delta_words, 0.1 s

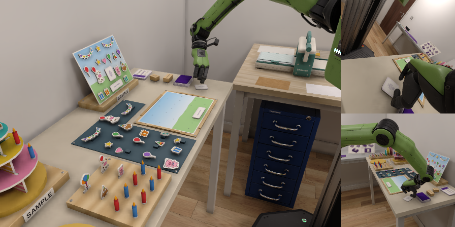R 120 500 1107, -14 98 -11, 9 -10 -99, 16, tips 17 25 106, 17 68 108, 6 43 74, -10 40 66. Base. Camera 522, 0 51 86, 100 1 0

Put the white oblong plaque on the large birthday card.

R right 4 down 4 away 1 tipaway 0 open 11t499491502i499511501m500500499r500500499
